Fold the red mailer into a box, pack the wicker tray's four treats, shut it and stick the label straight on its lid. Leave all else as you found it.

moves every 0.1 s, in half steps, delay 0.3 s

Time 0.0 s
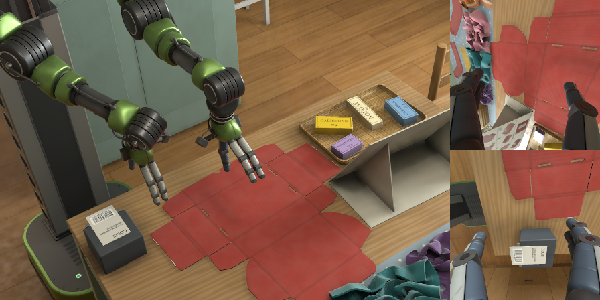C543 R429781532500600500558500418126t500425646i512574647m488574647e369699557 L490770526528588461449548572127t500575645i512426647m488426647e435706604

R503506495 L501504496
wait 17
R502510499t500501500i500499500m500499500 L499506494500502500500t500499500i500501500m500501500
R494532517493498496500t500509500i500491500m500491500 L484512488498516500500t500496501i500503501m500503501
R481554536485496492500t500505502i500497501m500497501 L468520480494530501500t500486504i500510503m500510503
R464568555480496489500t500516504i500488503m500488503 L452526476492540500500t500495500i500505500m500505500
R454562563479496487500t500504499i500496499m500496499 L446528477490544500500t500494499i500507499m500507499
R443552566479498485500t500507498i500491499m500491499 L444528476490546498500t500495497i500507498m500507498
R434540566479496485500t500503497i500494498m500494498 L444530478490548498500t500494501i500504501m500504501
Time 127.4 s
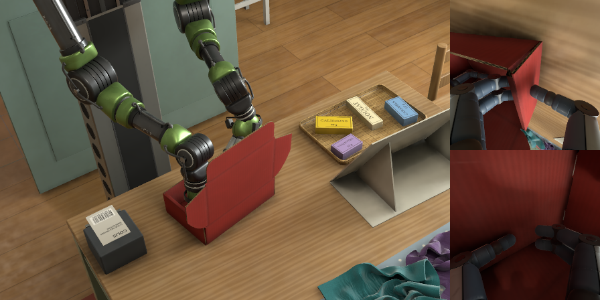C543 R477816535548585520565450557028t500477630i512523630m488522630e397738581 L491810569487584448576542549017t500515626i512480631m488483630e458745669

Lt500492496i500510495m500509496
Lt500491496
Li500511495m500510495
L504500501496504507500t500490495i500511494
Rt500485505 L504492501486508517500
L504488501477512527500t500489493i500512493m500511493
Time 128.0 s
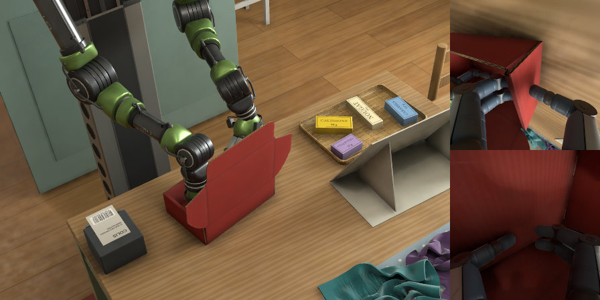C543 R477816535548585520565450557028t500477630i512523630m488522630e397738581 L491810570485582445576545547013t500514627i512483631m488485630e458745670

Rt500484505 L506484501472516532500
L506482501474514529500t500488493i500514492m500513492
Rt500484506
L504492499495502503500t500487494i500516489m500515489
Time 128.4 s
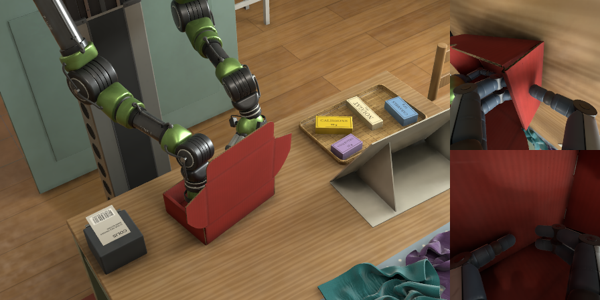C543 R477816535548585520565450557028t500477629i512523630m488522630e397738581 L491809570475576440573556540014t500514627i512482632m488485632e457745671

Rt500483507 L503498497511494488500i500517487m500517487
L503504497520488476500
Rt500482507 L503506495526486469500
L503510495528484468500t500485492i500517489
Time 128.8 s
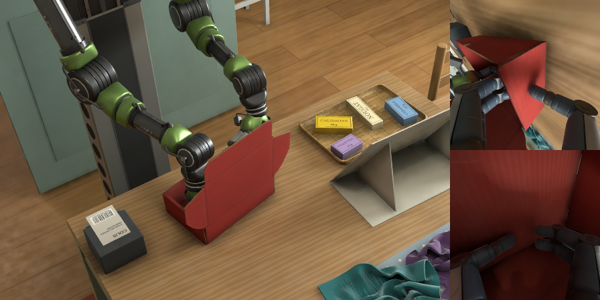C543 R478816535548585520565450557028t500478628i512523630m488522630e397738582 L491807570467569436570563532015t500514626i512481634m488483634e456745671

Rt500482507 L503512495528484468500
L503512497523486473500t500483489i500516490m500515489
Rt500483507 L503512497514492483500
hold
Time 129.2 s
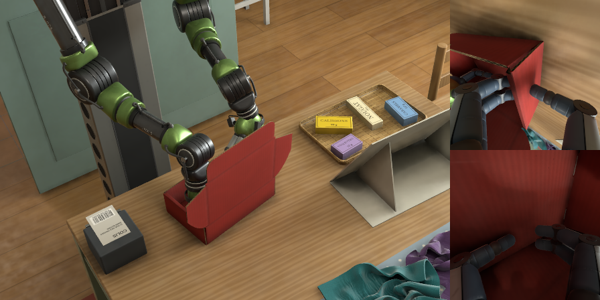C543 R478816535548585520565450557029t500477629i512523630m488522630e397738581 L491809570485583446576544548012t500515628i512485631m488487630e458745670

Lt500482488m500515491
hold
hold
Lt500490495i500508497m500508496
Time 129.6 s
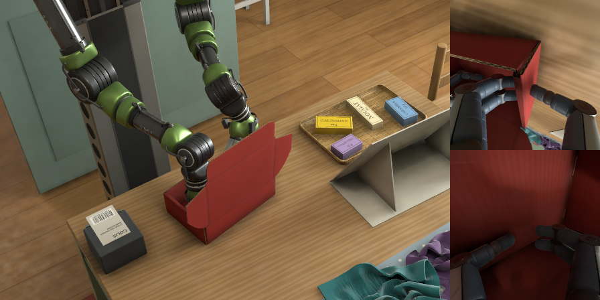C543 R478816535548585520565450557029t500476630i512523630m488522630e397738581 L491809570497588453577532555011t500514627i512485629m488487629e459745666

Lt500501500i500501500m500501500
Lt500502500i500499500m500499500
Lt500503500i500498500m500498500
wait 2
L502518499507498496500
L500536498516492485500
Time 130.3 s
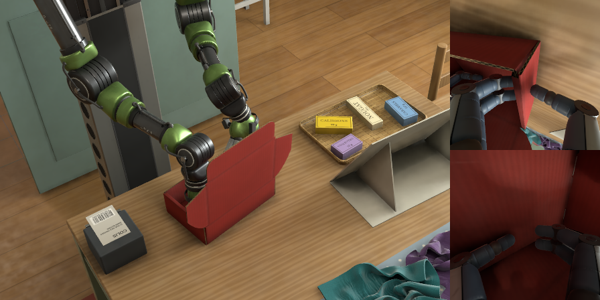C543 R478816535548585520565450557029t500477630i512523630m488522630e397738581 L492810570497588453577532555016t500516627i512482630m488485630e459745666

L499544496519490480500t500497502i500500501m500499501
Rt500484506
Lt500499500i500503500m500502500
L502514500t500491494i500510496m500510496
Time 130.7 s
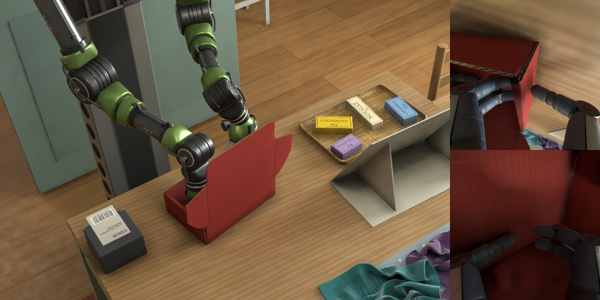C543 R478816535548585520565450557029t500477630i512523630m488522630e397738581 L492812569502590457577526558018t500517628i512481630m488483630e460745665

Lt500484487i500516492m500516492
Lt500482486i500518491m500517491
Lt500482487i500518491m500518491
Lt500483488
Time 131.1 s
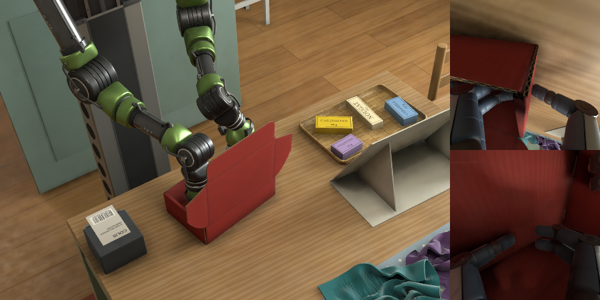C543 R478816535548585520565450557029t500477630i512523630m488522630e397738581 L492814569507592461577520561018t500516628i512480630m488482630e460745662

hold
hold
hold
L502506500493506511500
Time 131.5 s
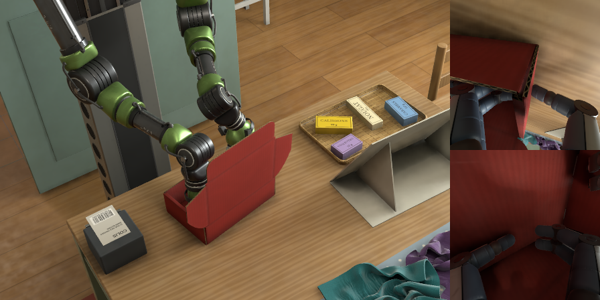C543 R478816535548585520565450557029t500477630i512523630m488522630e397738581 L492814569507592460577521560017t500515627i512481630m488483630e460745662

L501502502483512520500
L501498502476516531500
L501492504471516534500
L501490504471518534500
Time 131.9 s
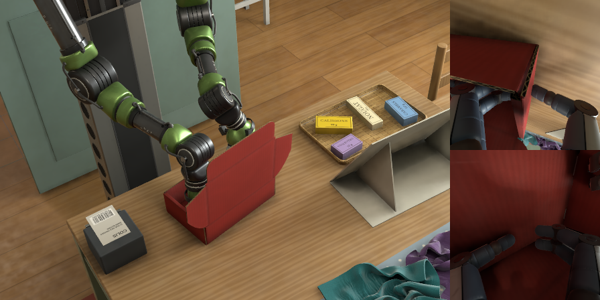C543 R478816535548585520565450557029t500477630i512523630m488522630e397738581 L492814569504591458577524559015t500515627i512482630m488484630e460745662

L501486502469518534500t500484490i500514492m500515492
L502486500467518535500i500511495m500513493
L504488499467516533500t500486493i500513493m500515491
L504490499475512525500i500514491m500516489
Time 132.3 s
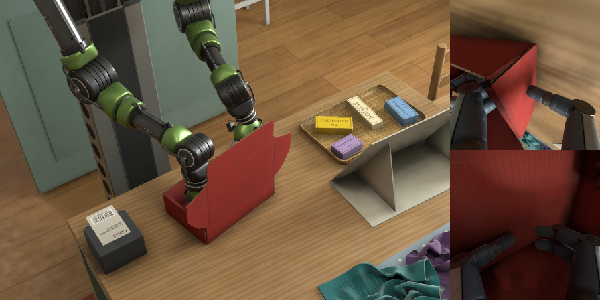C543 R478816535548585520565450557029t500477630i512523630m488522630e397738582 L491813570482582445575547546006t500511624i512488628m488489629e459745669

L503492497489506512500i500515489m500517487
Rt500483506 L501496496503498495500
L499502494517490480500i500516487m500518485
L499506494524486471500
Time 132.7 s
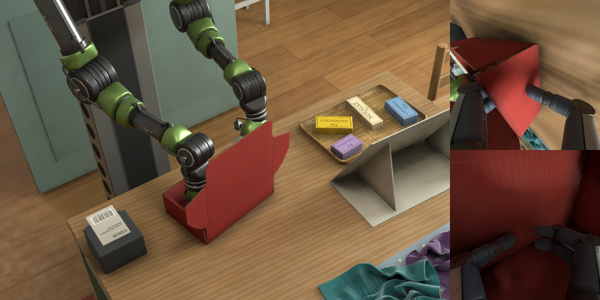C543 R477816535548585520565450557028t500477629i512523630m488522630e397738581 L491812570465568436569565532008t500511624i512486632m488487633e457745671

L502508492527484467500
L502512492528484468500
L502514492528486470500
L501514494520490478500t500486493i500513491m500515489
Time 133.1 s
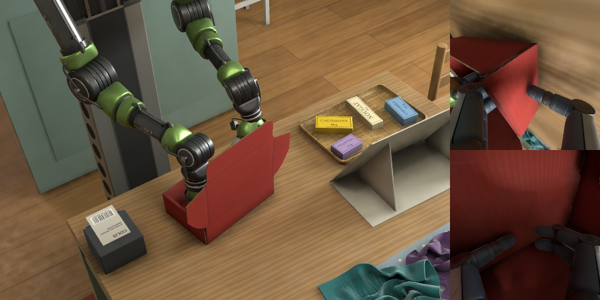C543 R478816535548585520565450557029t500477629i512523630m488522630e397738581 L491813570478578442574552542007t500511625i512488631m488488631e457745671

hold
Li500511493
hold
L501512494
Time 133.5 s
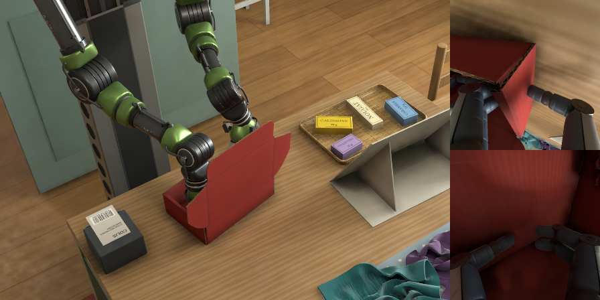C543 R478816535548585520565450557029t500476629i512523630m488522630e397738581 L491814570496588453577533555004t500510625i512489628m488490629e459745666

Rt500485506
L501514494505498497500t500489495i500510494m500513491
L502516492511494488500t500490496i500509495m500512492
R500504500505494495500t500497502i500499500m500499500 L502520492514492485500t500491496
R502472500510484484500t500505498i500495499m500496499 L504526491514492487500t500492497i500508496m500511493
R507442506514476477500t500511494i500492497m500493497 L504526491510494492500t500492498i500507497
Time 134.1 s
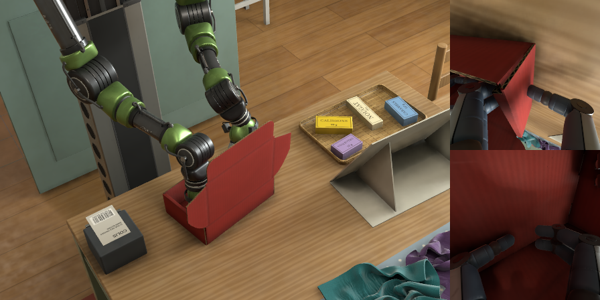C543 R478816535548585520565450557029t500476629i512523630m488522630e397738581 L491814570498589454577531556004t500510625i512489628m488490629e460745666

R516416512515478473500t500517490i500489495m500489495 Lt500491495i500507498m500509497
R526414535516484475500t500511494i500492497m500492497
R542420564518490478500t500499505i500498503m500498503
R564434573t500497507i500500504m500500504 L500524498m500509497
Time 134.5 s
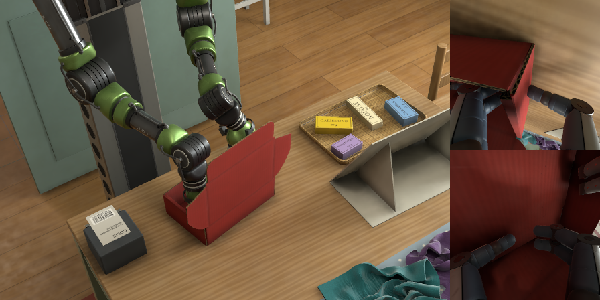C543 R478814536551582525560445559026t500477629i512520630m488520630e395739582 L492814569506591460577521560004t500510625i512489627m488490627e460745661

R584448560506498501500t500498506i500499503m500499503 Li500507498
R597468548501500513500t500502502i500496501m500496501 Lt500492497
R600486547498502516500t500504500i500495500m500496500
R595504558499502512500t500505500i500495500m500495500
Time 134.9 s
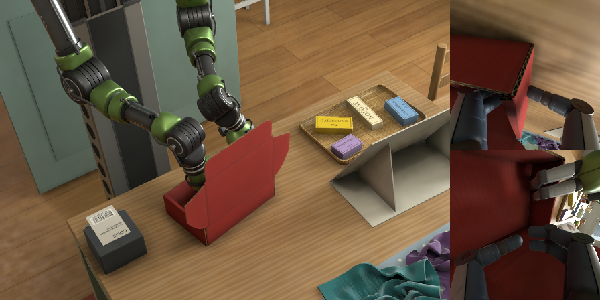C543 R484797545559571538545432558010t500486627i512513630m488513630e392740584 L492815569508592461576519562003t500509624i512489627m488489628e461745661

R587518565t500505500i500495500m500495500
R571530556t500505500i500495500m500495500
R547540536t500501499i500499499m500499499
R523546516t500506496i500495497m500495497
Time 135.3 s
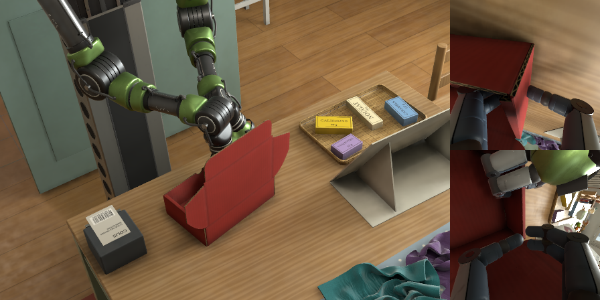C543 R500793555554575537550435558002t500490629i512509630m488509630e404736583 L492815569508592461576519562003t500509624i512489627m488489628e461745661

R508546500500500500500t500511492i500491495m500492495
R499542494t500514490i500489494m500489494
R498536493t500509494i500492496m500492496
R498536493t500503500i500495498m500495498
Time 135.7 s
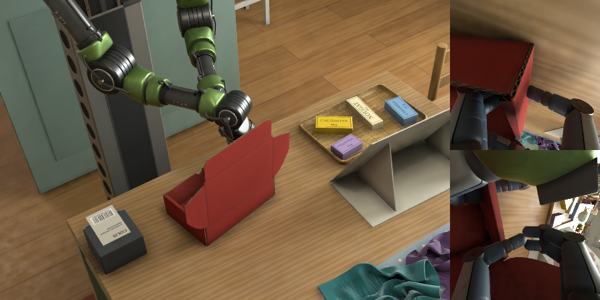C543 R509798563554576537551436558000t500494628i512505630m488505629e411733584 L492815569508592461576519561003t500509624i512489627m488489628e461745661

R499538496t500498502i500498500m500499500
R499538496t500494505i500501502m500501502
Rm500501502
hold
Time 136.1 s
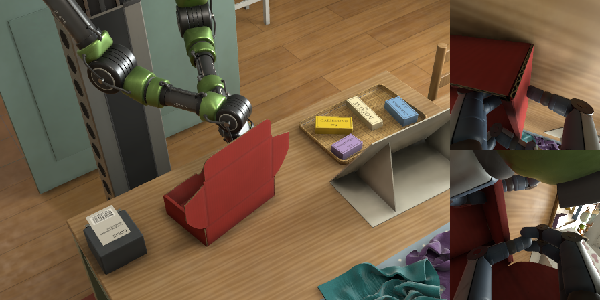C543 R508800562554576536551437558000t500501624i512503628m488503628e412733584 L492815569508592461576519561003t500509623i512489628m488489628e461745660

Ri500500502
Rt500492504
Ri500501502m500501502
Lt500495498i500506497m500507497
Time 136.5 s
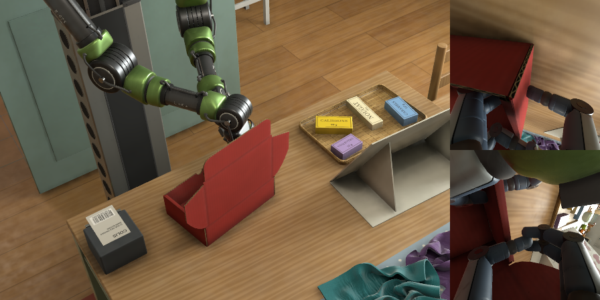C543 R508801562553577535552438559000t500502623i512504629m488505628e412732584 L492815569508592461576519561003t500509623i512489628m488489628e461745660

Lt500498499i500502499m500503499
Lt500501500i500499500m500499500
Rt500491505 Lt500502500i500498500m500498500
Lt500503501i500497500m500497500
Rm500502503 Lt500504501i500496500m500496500
Ri500502503 Lt500511504i500492501m500492501
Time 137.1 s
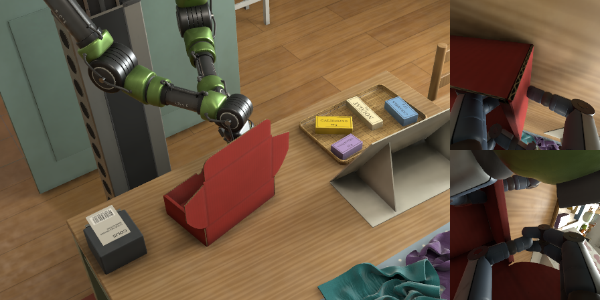C543 R508801562553578534552438559000t500501623i512504628m488505628e412733584 L492816569508592461576519562006t500510623i512487628m488487629e461745660

Lt500514506i500493502
Rt500491504 Lt500509505i500494502m500494502
hold
R497530495t500490504 L503500497
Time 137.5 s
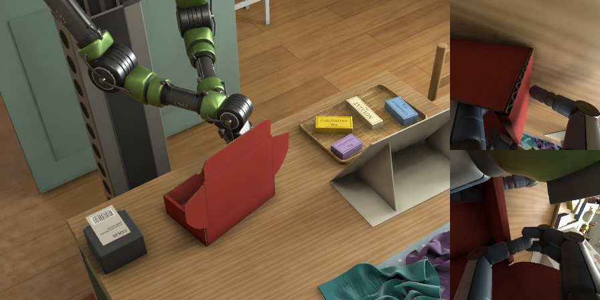C543 R508801562553578534552438559000t500501623i512504628m488505628e412733584 L492817569508592461576519561019t500517625i512482629m488482629e461745660

R492496492507508496500m500503503 L505472497497502503500
R481460487508518494500t500490506i500502502 L507438498496502507500
R456442477508526492500t500490506i500504501m500504502 L504400499495504513500
R430440464506528491500t500492503i500506501m500506501 L501380502494504517500t500503500i500497500m500496500
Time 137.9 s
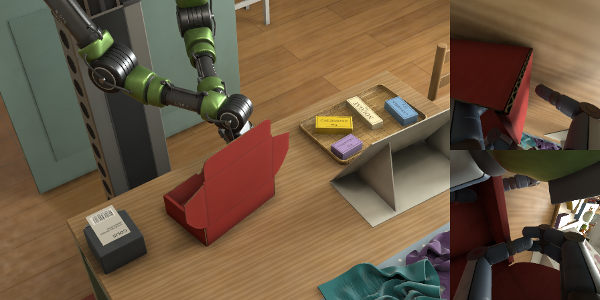C543 R508801562553578534552438559000t500501621i512505630m488505629e412733584 L492816569507592461576520562029t500524629i512478630m488478631e461745660

R399460451506528493500t500492502i500508501m500507501 L500392508491492518500
R383474440505528495500t500493502i500507500m500506500 L507420512489478520500t500504500i500496500m500496500
R378482435505528495500t500494501i500507500m500506500 L520446521487468519500t500504500i500495500m500496500
R380484434505528495500t500495501m500505500 L532460530487462519500t500504500m500496500
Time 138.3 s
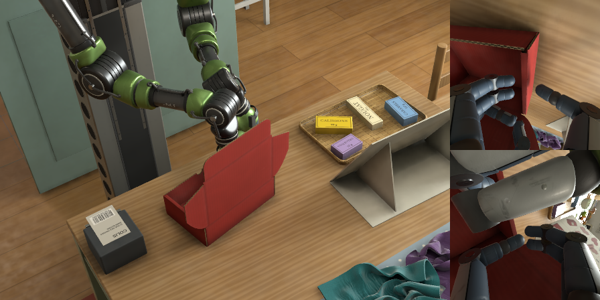C543 R501792558560575529558435549003t500489627i512509631m488510631e403737586 L493799569500591458576528559032t500525629i512477630m488476631e460745664

R382482436503528495500t500495501i500505500m500505500 L545468544487460519500t500505500i500494500m500495500
R381480438503528497500t500496500i500504499m500505499 L553474554487460519500i500496500
R379480440503528497500t500495500i500505499m500505499 L561482569487460519500t500506504i500494504m500494504
R379482440503530497500 L565488571487462518500
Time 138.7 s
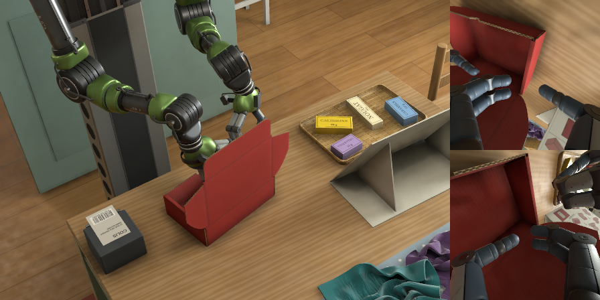C543 R480788547567572520563431537018t500482629i512517631m488517631e388742590 L496788573498587451560540569041t500530629i512472630m488471631e459745667

R377484439503530497500t500495500i500506500m500505500 L549496553491474512500i500497504
R379486440503530497500m500504500
R377486439505528497500t500494500i500506500m500506500
R377488439505528497500t500496500m500504500 L502504499
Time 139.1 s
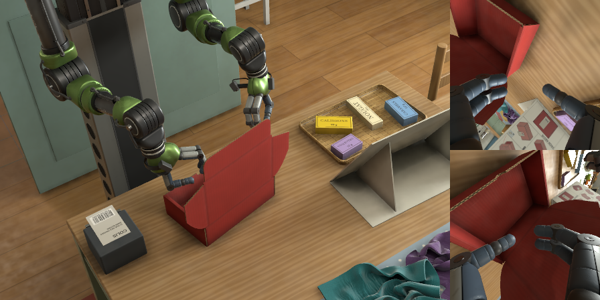C543 R460784536571570510566429524028t500477629i512522631m488522630e376745595 L506784585501583444538552577054t500536633i512465634m488465634e456745672

R375488439503528497500t500493500i500506500m500507500
R374490442503530497500t500496500i500504500m500504500
R374492442503530497500t500493504i500507504m500507504
R381494446503528497500
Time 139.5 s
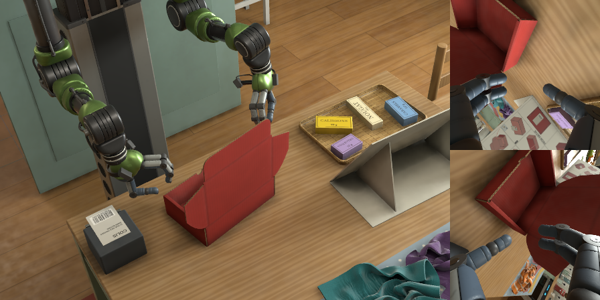C543 R441781527573568501567427513039t500472629i512527631m488527631e371745600 L508784587501582443535554577055t500536633i512465635m488465635e454745673

R417498461502520499500t500497504
R458502477
Rt500500501
R499504496
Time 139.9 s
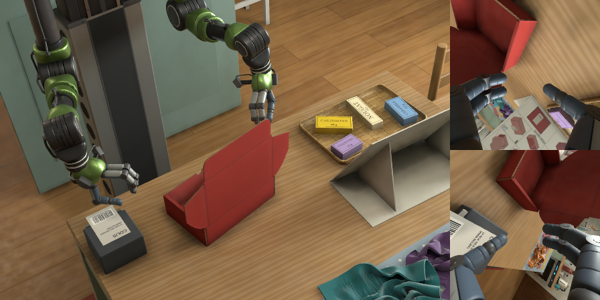C543 R417778516574566488566425499054t500464633i512535634m488535634e369745602 L507784587501582443535553577055t500536633i512465635m488465635e454745673

hold
hold
Lt500502502i500498502m500498502
Lt500511508i500490507m500490507
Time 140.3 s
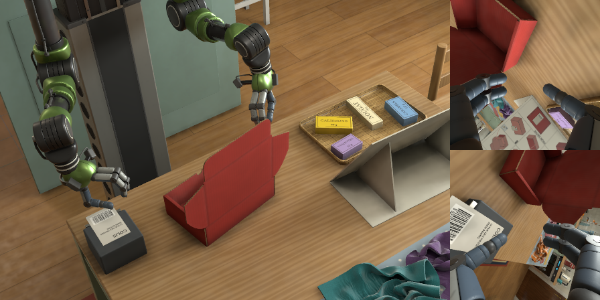C543 R414778514574566486566425496055t500464634i512535635m488535635e369745602 L507784587501582443535553577055t500536633i512465635m488465635e454745673

Lt500525513i500476512m500476512
Lt500533510i500467510m500468510
Lt500528504i500472504m500472504
R502504499 Lm500484500
Lt500506499
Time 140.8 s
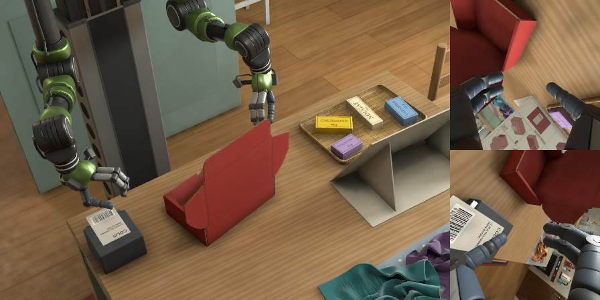C543 R414778514574566486566425497055t500464634i512535635m488535635e369745602 L507784587501582443535553577077t500547641i512454642m488454642e454745673

hold
hold
L543512519511492498500t500495500i500505500m500506500
L583518539521486497500t500490500i500509500m500510500
L614524555530482495500t500495501i500503501m500503501
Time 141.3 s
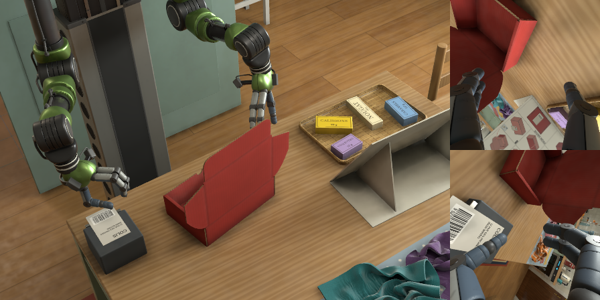C543 R414778514574566486566425497055t500464634i512535635m488535635e369745602 L507784587501582443535553577127t500575645i512426646m488426646e454745673

L621528560534482494500t500490503i500508502m500507502
L623528563534482494500t500495500i500506500m500506500
L623528563534482494500t500491499i500510499m500510499
L623526563535480492500t500494498i500508499m500508499
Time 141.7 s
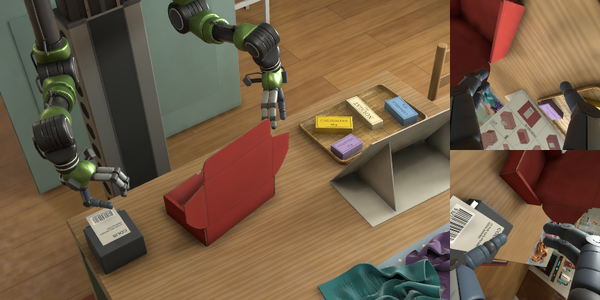C543 R414778514574566486566425497055t500464634i512535635m488535635e369745602 L518786592506587450531546583118t500568646i512433647m488433647e457745669

L621526560535480492500t500492499i500509499m500510499
L623526561537480493500t500490500i500511500m500511500
L616526557534482494500t500495500i500501500m500501500
L585520541524488496500t500491500i500506500m500506500
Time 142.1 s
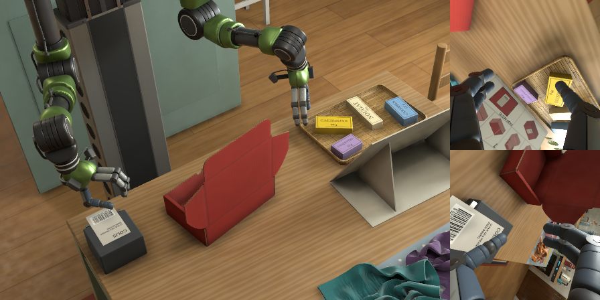C543 R414778514574566486566425497055t500464634i512535635m488535635e369745602 L538791604512594469523528593100t500559646i512442647m488442647e466745660

L544512521513494497500t500498500i500503500m500503500
L515506506t500496500
Lt500495500i500503500m500503500
Lt500485499i500510500m500511500
